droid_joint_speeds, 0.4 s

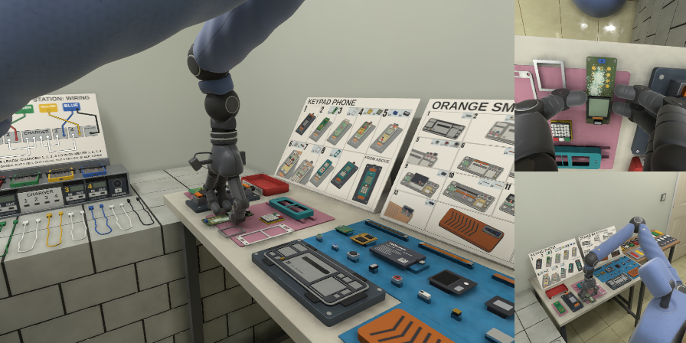R joints 119 29 -114 122 -68 16 101, 625 -75 8, 0 2 -100, 17 98 2, 39, tips 0 -32 159, 15 30 160, -15 30 160. Torso joints 460. Base. Camera 209 -685 303, 62 74 -25, 76 -65 -3

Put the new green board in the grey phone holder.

[0.08, -0.04, 0.08, -0.05, -0.06, 0.14, 0.01, 0.74, 0.000, 0.000, 0.000, 0.000, 0.000, 0.000, 0.000, 0.000, 0.000, 0.000, 0.000, 0.000, 0.000]
